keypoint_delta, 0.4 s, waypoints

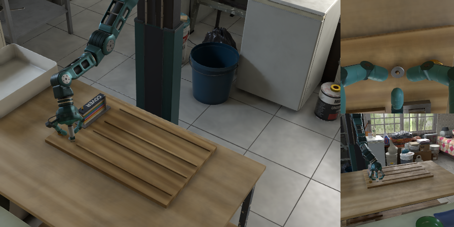R -370 1283 1392, 1 100 1, -33 -1 94, 30, tips 0 -23 137, 20 12 137, -20 12 137. Base. Camera 1326, 2 64 77, 100 -3 0

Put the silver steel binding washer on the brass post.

R499517500501499496499499504t500500500i500500500m500500500 B500500500
